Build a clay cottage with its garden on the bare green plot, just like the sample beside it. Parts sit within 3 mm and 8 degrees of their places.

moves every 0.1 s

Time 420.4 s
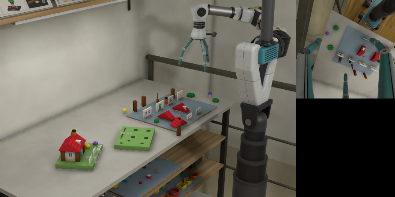C521 R569687855500600500433500425175t500404700i583548700m417548700e655628875

R500499498t500502500i498499500m502499500
Rt500505500i494497501m506497501
Rt500523505i478487506m522487506
Rt500526506i478487506m522487506
Rt500526505i478487505m522487505
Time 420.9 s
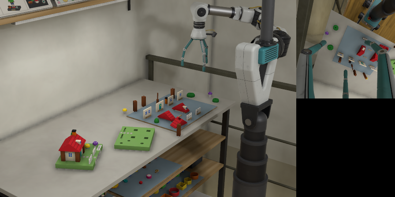C521 R569687855500600500433500425137t500425704i565537705m435537705e655628875

Rt500526502i477487502m523487502
Rt500526501i477487501m523487501
Rt500526500i478487500m522487500
Rt500521498i483490498m517490498
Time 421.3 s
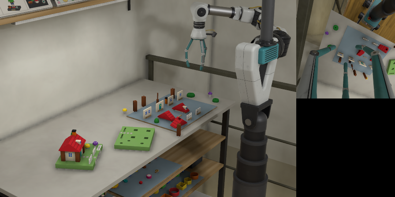C521 R569687855500600500433500425072t500458706i537521707m463521707e655628875

Rt500514497i488493497m512493497
Rt500510497i491495497m509495497
Rt500509496i492496496m508496496
Rt500508496i493496496m507496496
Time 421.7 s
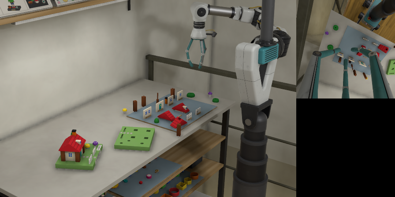C521 R569687855500600500433500425039t500475702i523513703m477513703e655628875

Ri494497497m506497497
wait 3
R500498498
R500497497
hold
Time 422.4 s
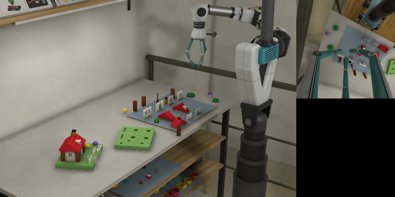C521 R569687855500600500433500425027t500480699i517510700m483510700e654628875

hold
hold
hold
B498504500
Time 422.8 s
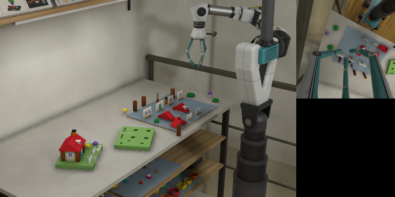C521 R569687855500600500433500425027t500480699i517510700m483510700e654627875

B492514500
B484528500
B477540500
B472548500
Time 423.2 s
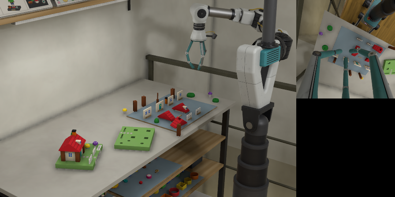C521 R568687845500600499433499425027t500480699i517510700m483510700e651627864

B470551500
B471549500
B475543500
B480532500
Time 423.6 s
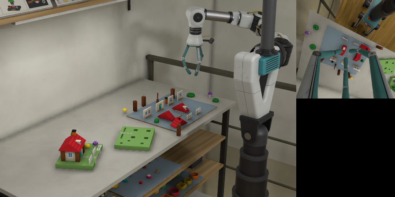C521 R561686817500600501433501425027t500480699i517510700m483510700e646627841

B488519500
hold
R504501505
hold
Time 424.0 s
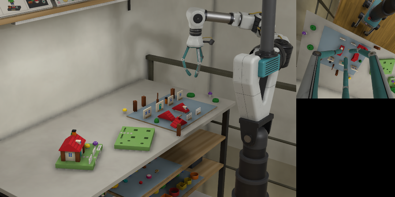C521 R561687815500600500433500425027t500480699i517510700m483510700e647628835

hold
hold
hold
hold
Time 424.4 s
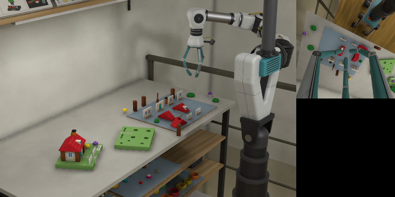C521 R561687815500600500433500425027t500480699i517510700m483510700e647628836

hold
hold
hold
R506497501500498500500t500501500i499499500m501499500
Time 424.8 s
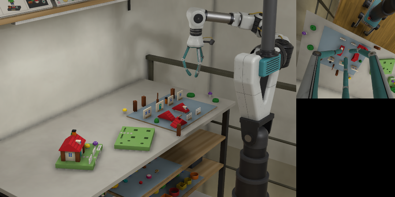C521 R561687815500600500433500425027t500480699i517510700m483510700e646627835

R511498503500494500500t500504499i494496498m506496498
R516511505500484500500t500501500i499499500m501499500
R517527506500473500500
R514539505500461500500
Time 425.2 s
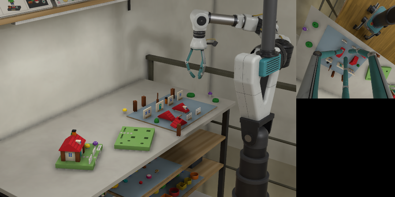C521 R566692817500600500450500413023t500482699i515509700m485509700e651630835

R509542503500454500500
R506540500500450500500
R504538500501449500500e509514500
R503537499500448500500e508512500
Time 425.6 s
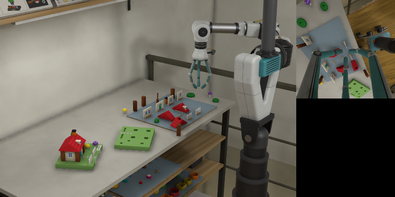C521 R568704818500600500498500400024t500482699i516509700m484509700e655636836

R503537500500448500500e505512499
R502538499500449500500e504515499
R501540499500451501500e504514499
R501543498500458501500
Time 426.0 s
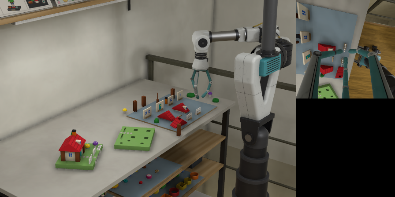C521 R569719818500600500561499421024t500482699i516509700m484509700e655640835

R501541499500466501500
R501535499501478501500
R501526499501487501500
R500515499
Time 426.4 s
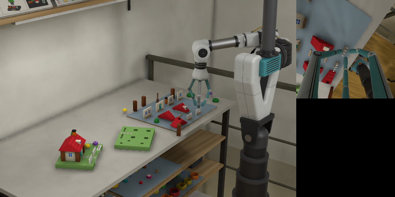C521 R569730819500600500579500438024t500482699i516509700m484509700e655644835

R500507498500498500500
hold
hold
R500498499
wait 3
R499498499
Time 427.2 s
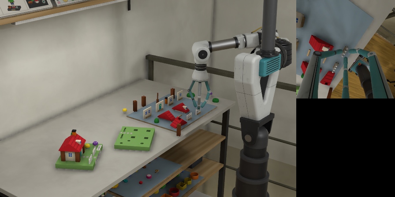C521 R569732819500600500580500440024t500482699i516509700m484509700e655645835

hold
hold
hold
R500504498
R500509499
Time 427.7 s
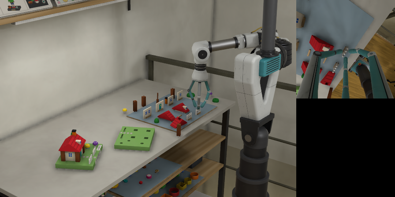C521 R569733819500600500580500440024t500482699i516509700m484509700e655645835

R500513499
R500512499
R500508498
hold
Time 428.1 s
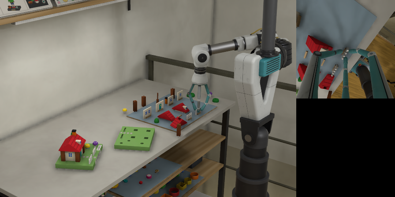C521 R569737819500600500580500440024t500482699i516509700m484509700e654647835

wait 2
Rt500503500i497498500m503498500
Rt500505500i495497500m505497500
Rt500505500
Rt500505500i495497500m505497500
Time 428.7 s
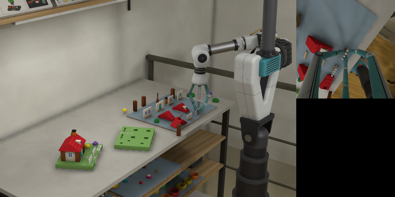C521 R569737819500600500580500440014t500486699i512507700m488507700e654647835

Rt500505500i495497500m505497500
Rt500505500i495497500m505497500
Rt500501500i495497500m501499500
Rt500504498i495497497m505496497
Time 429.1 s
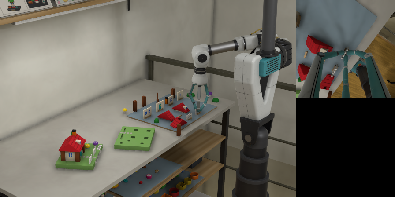C521 R569737819500600500580500440006t500489700i508505701m492505700e654647835

Rt500508496i491494495m510493495
Ri491494495m510493495
R500497499t500508497m509494496
R499488498
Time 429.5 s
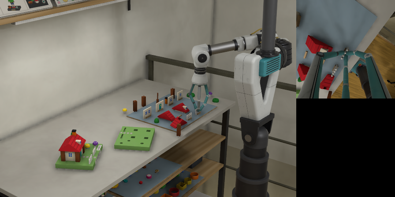C521 R569737819500600500580500440002t500490699i505504699m495504699e654647835

R496477497500498500500
R482470488500492500500
R465469478500483500500
R449474470500470500500e445492502
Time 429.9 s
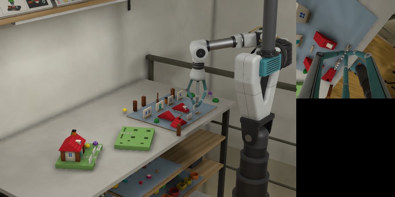C521 R564729816499600500584500446002t500490699i505504699m495504699e650645836

R442480466500457500500e436493499
R444487466500448500500e438494496
R449492468500444500500
R454494472500443501500
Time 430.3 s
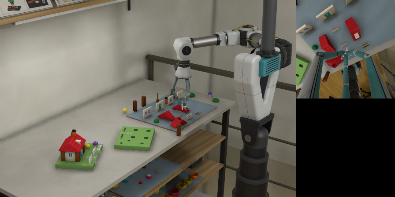C521 R545724805501600499600499498002t500490699i505504699m495504699e628643835

R457496474500443501500
R460496476500443501500
R461497476500442501500
R462498477500442501500
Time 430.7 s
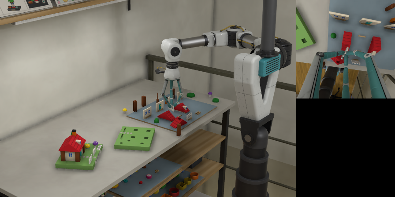C521 R531723797501600499579500561002t500490699i505504699m495504699e612643831

R463498477500442501500
R464499477500443501500
R464499477500443501500
R463499477500442501500
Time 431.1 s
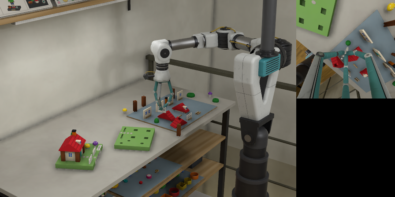C521 R518723789501600499523500597002t500490699i505504699m495504699e599643825

R462499477500442501500e464498479
R461499477500442501500
R460500476501442501500
R458501474501442501500
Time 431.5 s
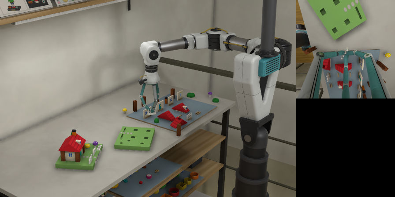C521 R507723783501600499465501594002t500490699i505504699m495504699e586643817

R455503472501443501500
R449505469500444500500
R445507467500446500500
R446511467500455501500
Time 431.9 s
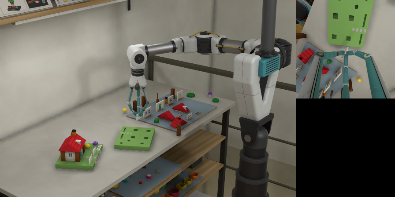C521 R488725772501600500411501545002t500490699i505504699m495504699e571644803

R451514470500467501500
R465517478501480501500
R477517486501490501500
R489512493
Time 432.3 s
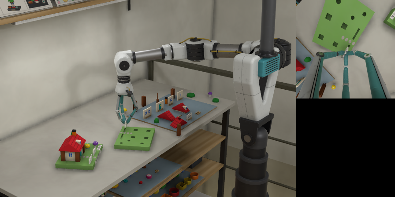C521 R474730764501600500401501516002t500490699i505504699m495504699e560648786

hold
R500501499
R501500499500500501500
hold
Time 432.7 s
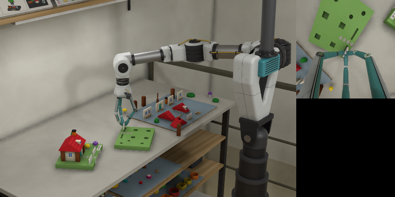C521 R473732764500600500401500515002t500490699i505504699m495504699e559648785

hold
R500499499500500498500
R499500497500499495500
R499501496501499494500
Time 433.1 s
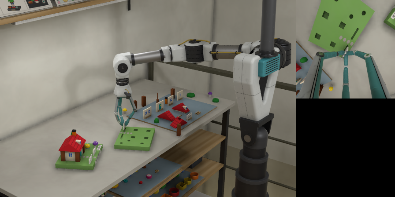C521 R473732764502600500401502515002t500490699i505504699m495504699e558649784

R500502496501499495500
R500503498
R501503499
R501503499
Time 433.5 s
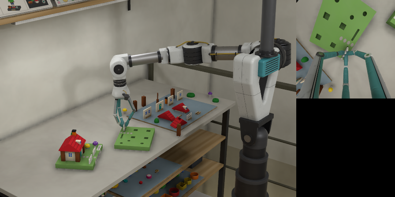C521 R473733763507600501401507514002t500490699i505504699m495504699e556649779

R501504499
R501505499
R501506499
R501504499
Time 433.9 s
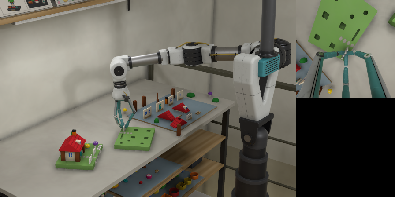C521 R473735763507600501401506514002t500490699i505504699m495504699e556650778

hold
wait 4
R501500499
hold
hold
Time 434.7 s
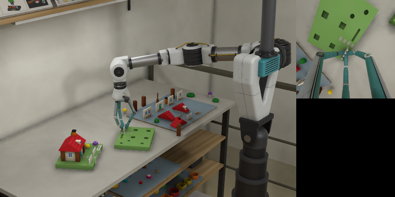C521 R474736763506600501401506514002t500490699i505504699m495504698e556651778

hold
Rt500505498i495496497m505496497
Rt500499499i502500499m498500499
Rt500493501i509504501m491504501
Rt500492501i511505501m489505501
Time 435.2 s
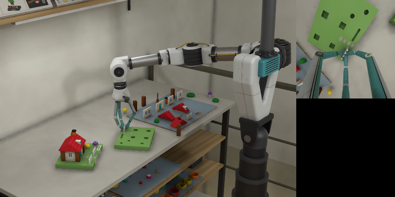C521 R474736763507600501401506514007t500488698i507505698m493505698e556651778

Rt500493502i510505502m490505502
Rt500497501i504502501m496502501
Rt500499500i501500500
hold
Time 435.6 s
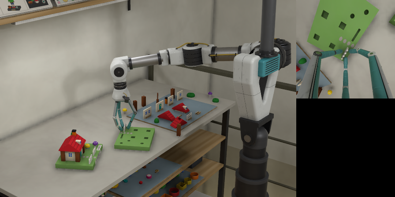C521 R474736763507600501401506514025t500481700i516510700m484509700e556651778

R501492499
R501482499
R508469502
R519459507500501500500
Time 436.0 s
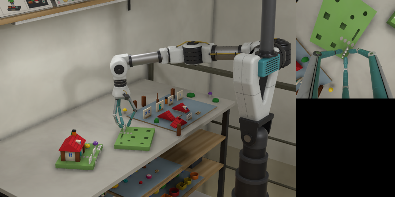C521 R474732763506600501401506514024t500481700i516509699m484509700e557648780

R536460516500504501500
R551466524500506501500
R563477529499509501500
R568484530499511501500
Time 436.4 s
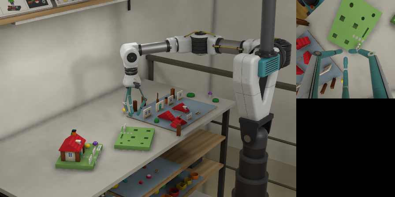C521 R488720770504600501402504519024t500481700i516509699m484509700e569642801

R570491531499514500500
R570494531499515500500
R570498531499516500500
R570500530500516501500
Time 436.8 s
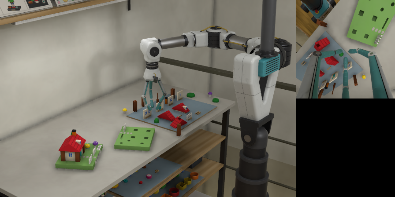C521 R512718782502600500406502535024t500481700i516509699m484509700e590640820

R570503530500516501500
R570505530500515501500
R568510530500513500500
R566514529500511500500
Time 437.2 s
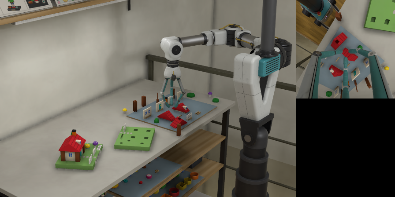C521 R535720792500600500414500551024t500481700i516509699m484509700e615641832

R558520525500509500500e562506513
R548525521
R532527513500503499500
R518526507500502499500
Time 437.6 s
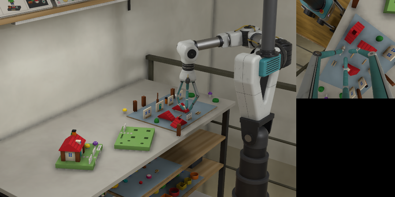C521 R553728801499600499419500558024t500481700i516509699m484509700e634644835

R507518502
R503509500
hold
hold
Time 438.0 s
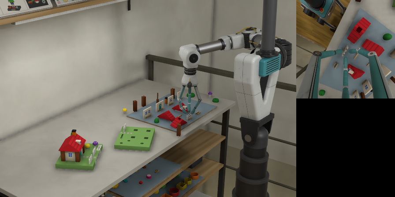C521 R555732802500600499419500559024t500481700i516509699m484509700e635646835

hold
hold
hold
R499499499
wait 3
R500504498
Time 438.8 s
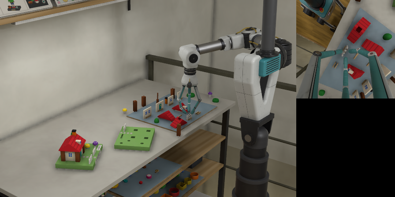C521 R554733802500600499419500559024t500481700i516509699m484509700e635646835

R500509498501501500500
R500512498
R500511498
R501507498
